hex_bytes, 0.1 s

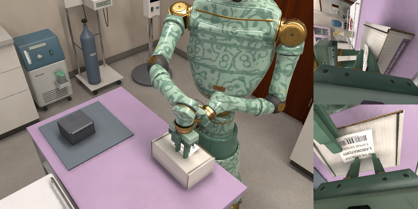R 89 815 734, -2 100 -1, 62 0 -79, 34. L 103 809 809, -72 38 -58, 30 93 23, 13. Base. Camera 911, 0 62 78, 100 1 0

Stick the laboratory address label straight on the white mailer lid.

800800800800800800B0D80081F7A3800800800E1B800800800
